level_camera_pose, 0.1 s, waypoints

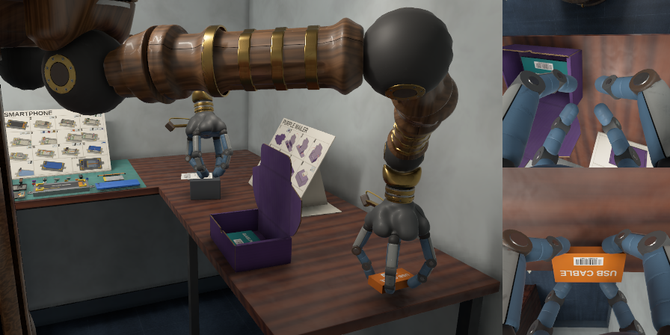R 315 486 919, 0 100 0, 93 0 -36, 67, tips 0 -43 179, 42 -1 178, -2 44 178, -44 1 179. L -119 360 1326, 12 94 -32, -89 24 38, 40, tips 0 30 179, 30 0 179, 0 -30 179, -30 0 179. Base. Camera 538, 0 25 97, 100 -1 0
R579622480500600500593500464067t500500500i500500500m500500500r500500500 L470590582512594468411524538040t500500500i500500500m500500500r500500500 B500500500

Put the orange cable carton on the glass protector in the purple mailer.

R566619477500600500598500479052t500508497i491505497m504491497r511493496 Lt500500499i499500499m500500499r501500499
